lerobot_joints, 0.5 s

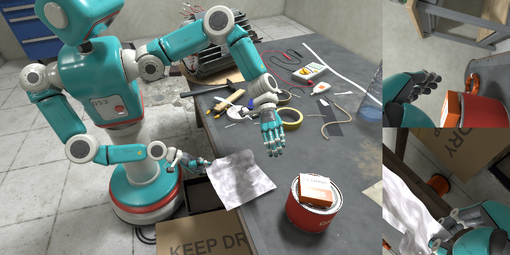R joints 61 -13 -95 71 1 -23 -133, 308 267 17, 30 93 21, 6 20 -98, 0, tips 11 27 81, 16 36 82, 4 35 82, -6 27 41, -14 26 37. L joints 21 115 -48 93 57 30 24, 383 412 123, 52 15 -84, -79 45 -41, 63, tips 10 16 77, 14 -78 77, 2 -78 78, -8 -79 76, -19 -76 62. Torso joints 18. Camera 733 180 552, -75 8 -66, 19 98 -10
{"right_j1.pos": 60.9, "right_j2.pos": -12.9, "right_j3.pos": -95.1, "right_j4.pos": 70.7, "right_j5.pos": 0.9, "right_j6.pos": -23.1, "right_j7.pos": -132.9, "right_grip.pos": 0, "right_thumb_x.pos": 10.7, "right_thumb_y.pos": 26.7, "right_thumb_z.pos": 81.1, "right_index_x.pos": 15.8, "right_index_y.pos": 36.1, "right_index_z.pos": 82.2, "right_middle_x.pos": 4.4, "right_middle_y.pos": 35.2, "right_middle_z.pos": 82.3, "right_ring_x.pos": -6.3, "right_ring_y.pos": 27.1, "right_ring_z.pos": 40.6, "right_little_x.pos": -14.5, "right_little_y.pos": 26.1, "right_little_z.pos": 37.3, "left_j1.pos": 21.0, "left_j2.pos": 114.6, "left_j3.pos": -48.2, "left_j4.pos": 93.2, "left_j5.pos": 57.0, "left_j6.pos": 30.3, "left_j7.pos": 23.7, "left_grip.pos": 100, "left_thumb_x.pos": 10.2, "left_thumb_y.pos": 16.3, "left_thumb_z.pos": 76.6, "left_index_x.pos": 13.7, "left_index_y.pos": -77.9, "left_index_z.pos": 77.1, "left_middle_x.pos": 2.4, "left_middle_y.pos": -78.1, "left_middle_z.pos": 78.3, "left_ring_x.pos": -8.3, "left_ring_y.pos": -78.7, "left_ring_z.pos": 75.5, "left_little_x.pos": -18.8, "left_little_y.pos": -75.8, "left_little_z.pos": 62.1, "t1.pos": 18.4}

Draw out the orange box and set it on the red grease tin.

{"right_j1.pos": 60.9, "right_j2.pos": -13.0, "right_j3.pos": -95.1, "right_j4.pos": 70.6, "right_j5.pos": 1.0, "right_j6.pos": -23.1, "right_j7.pos": -132.9, "right_grip.pos": 0, "right_thumb_x.pos": 10.6, "right_thumb_y.pos": 28.1, "right_thumb_z.pos": 80.7, "right_index_x.pos": 15.6, "right_index_y.pos": 35.0, "right_index_z.pos": 82.0, "right_middle_x.pos": 4.3, "right_middle_y.pos": 34.2, "right_middle_z.pos": 81.9, "right_ring_x.pos": -6.3, "right_ring_y.pos": 27.1, "right_ring_z.pos": 40.6, "right_little_x.pos": -14.4, "right_little_y.pos": 26.1, "right_little_z.pos": 37.4, "left_j1.pos": 31.3, "left_j2.pos": 108.5, "left_j3.pos": -82.9, "left_j4.pos": 93.4, "left_j5.pos": 66.6, "left_j6.pos": 66.1, "left_j7.pos": 15.6, "left_grip.pos": 100, "left_thumb_x.pos": 10.1, "left_thumb_y.pos": 16.1, "left_thumb_z.pos": 76.7, "left_index_x.pos": 13.7, "left_index_y.pos": -77.8, "left_index_z.pos": 77.2, "left_middle_x.pos": 2.4, "left_middle_y.pos": -78.0, "left_middle_z.pos": 77.7, "left_ring_x.pos": -8.4, "left_ring_y.pos": -78.9, "left_ring_z.pos": 75.5, "left_little_x.pos": -18.3, "left_little_y.pos": -76.0, "left_little_z.pos": 61.7, "t1.pos": 18.4}
